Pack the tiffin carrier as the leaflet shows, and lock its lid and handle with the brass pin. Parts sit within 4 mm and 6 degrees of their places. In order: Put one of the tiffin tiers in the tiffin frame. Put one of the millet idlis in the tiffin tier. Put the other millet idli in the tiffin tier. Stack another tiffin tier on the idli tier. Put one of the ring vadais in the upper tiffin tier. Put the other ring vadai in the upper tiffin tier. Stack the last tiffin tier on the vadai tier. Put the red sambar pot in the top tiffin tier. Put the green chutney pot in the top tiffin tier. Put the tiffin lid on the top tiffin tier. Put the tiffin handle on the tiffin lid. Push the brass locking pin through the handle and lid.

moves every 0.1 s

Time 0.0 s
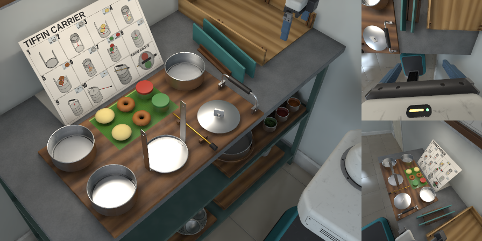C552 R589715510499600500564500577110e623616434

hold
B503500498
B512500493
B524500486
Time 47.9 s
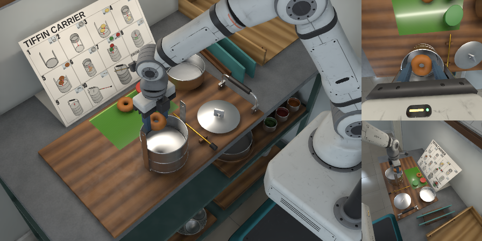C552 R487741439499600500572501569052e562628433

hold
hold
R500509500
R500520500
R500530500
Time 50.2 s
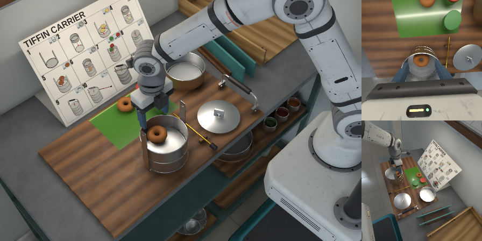C552 R484739443499600500572501570069e561629435

R474498540500501500500
R471506544
R471516545
R472523543
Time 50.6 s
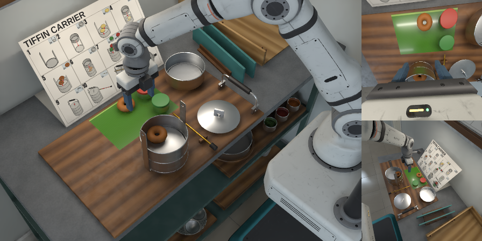C552 R473741460500600499572501569069e552637443

R474530541
R475533538
R478533533
R481530528
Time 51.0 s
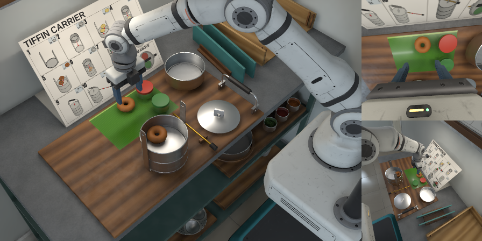C552 R463753475500600499572501569069e540650452

R486523521
R490516515
R495507507
hold
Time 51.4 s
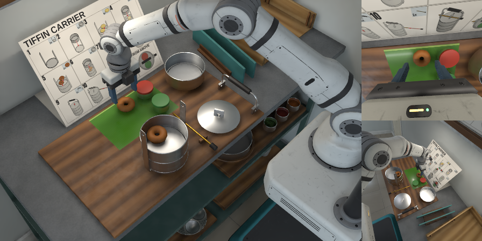C552 R458760482500600499572501569069e536658456

R500500500
hold
hold
R501506499
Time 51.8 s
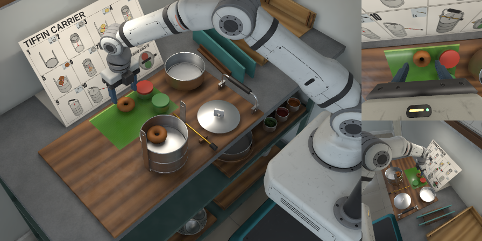C552 R458760482499600500572501569069e536658456

R501514499
R501521499
R500522500
R500519500
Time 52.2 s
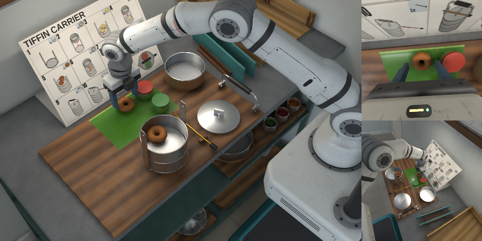C552 R458767482499600500572501569069e534661456

R500515500
R500510500
R500507500
hold
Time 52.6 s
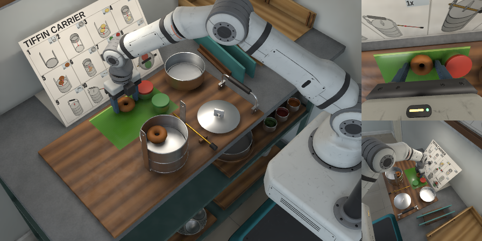C552 R458772482499600500572501569069e532664457

hold
hold
R500500500500500500483
hold
hold
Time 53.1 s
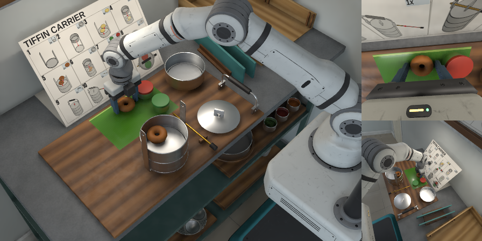C552 R458773482499600500572501569069e532664457

hold
hold
hold
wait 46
R501490500
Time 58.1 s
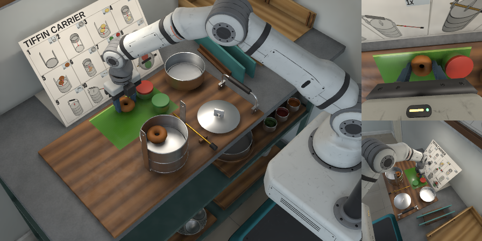C552 R458773482499600500572501569052e532664457

R501478499
R501464498
R503457495
R509453487
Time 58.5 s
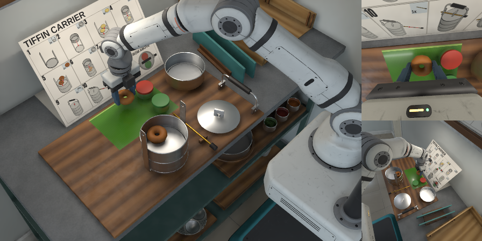C552 R458763481499600500572501569052e536658455

R516453478
R523459468
R527467462
R531477457
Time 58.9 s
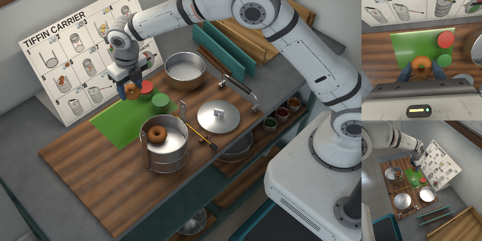C552 R467745470499600500572501569052e546643448

R533484454
R535491452
R535495452
R535499452
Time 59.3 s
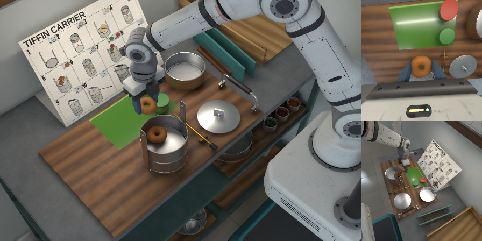C552 R481740451499600500572501569052e558631438

R534501453
R531502456
R527501462
R521501471
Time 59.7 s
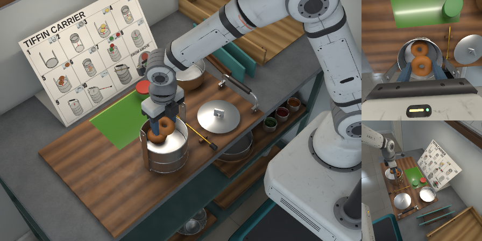C552 R493741433499600500572501569052e567625430

R515501480
R508501489
hold
hold
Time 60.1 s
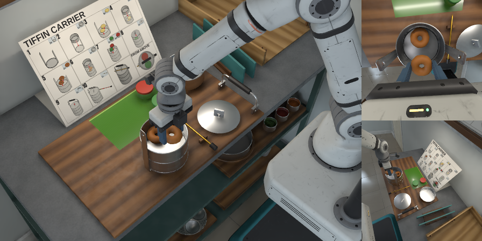C552 R498741428499600500572501569052e570624428

R500499500
hold
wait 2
R500510500
R500520500
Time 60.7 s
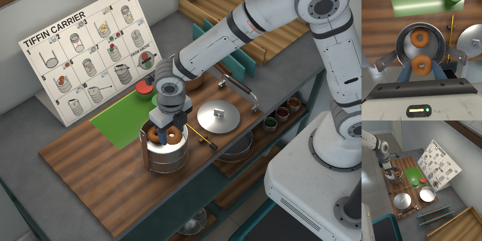C552 R498743428499600500572501569052e569624428

R500529500
R500531500
R500527500
R500519500
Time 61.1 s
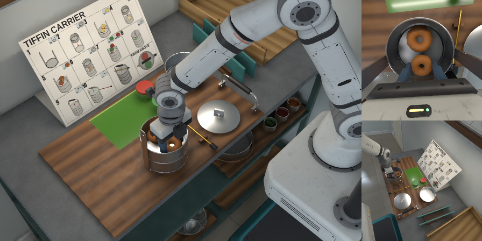C552 R497755428500600500572500569052e562628428

R500510500
R500504500500500500510
R500502500
hold
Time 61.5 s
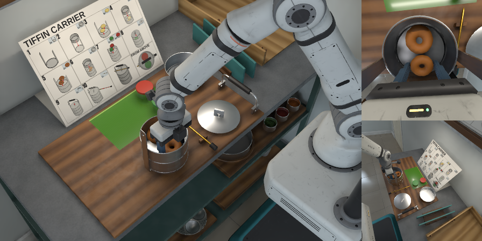C552 R497757428500600500572500569062e560629428

hold
hold
hold
R500489500
R500477500
